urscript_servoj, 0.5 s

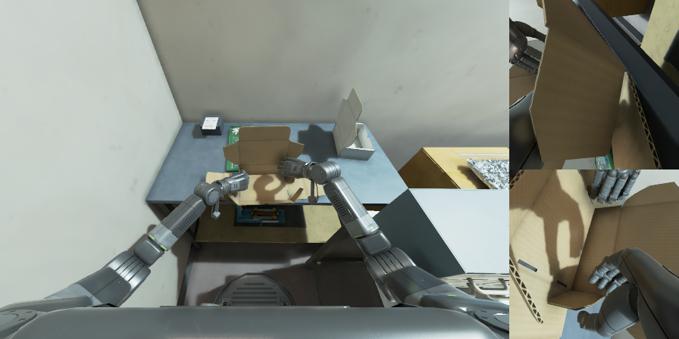R joints 22 23 -24 92 41 -53 -68, 550 -162 68, 60 -17 -78, 26 97 -1, 43, tips 15 18 125, 21 76 126, 4 76 125, -12 76 122, -27 78 109. L joints 20 21 -39 86 42 -28 -82, 539 66 28, 81 2 -58, -3 100 0, 0, tips 16 -39 125, 22 -52 126, 5 -51 124, -12 -51 121, -27 -52 109. Torso joints 396. Base. Head 0 50. Camera 66 -1 664, 64 0 -77, 0 -100 0
servoj([0.3774, 0.3950, -0.4137, 1.6091, 0.7093, -0.9284, -1.1875]) # right
rq_move(142) # right
set_thumb([0.015, 0.018, 0.125]) # right
set_index([0.021, 0.076, 0.126]) # right
set_middle([0.004, 0.076, 0.125]) # right
set_ring([-0.012, 0.076, 0.122]) # right
set_little([-0.027, 0.078, 0.109]) # right
servoj([0.3503, 0.3661, -0.6773, 1.5062, 0.7309, -0.4962, -1.4312]) # left
rq_move(255) # left
set_thumb([0.016, -0.039, 0.125]) # left
set_index([0.022, -0.052, 0.126]) # left
set_middle([0.005, -0.051, 0.124]) # left
set_ring([-0.012, -0.051, 0.121]) # left
set_little([-0.027, -0.052, 0.109]) # left
set_torso([0.396])
set_base([0.000, 0.000, 0.0000])
set_head([0.0001, 0.8720])

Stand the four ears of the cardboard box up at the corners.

servoj([0.3285, 0.3894, -0.4238, 1.5793, 0.7382, -0.8139, -1.3106]) # right
rq_move(222) # right
set_thumb([0.016, 0.040, 0.120]) # right
set_index([0.021, 0.063, 0.123]) # right
set_middle([0.004, 0.068, 0.124]) # right
set_ring([-0.012, 0.068, 0.122]) # right
set_little([-0.027, 0.069, 0.109]) # right
servoj([0.3558, 0.3668, -0.6825, 1.4904, 0.7444, -0.4930, -1.4357]) # left
set_thumb([0.024, -0.066, 0.113]) # left
set_index([0.019, -0.035, 0.119]) # left
set_middle([0.005, -0.045, 0.121]) # left
set_ring([-0.012, -0.049, 0.120]) # left
set_base([0.000, 0.000, -0.0002])
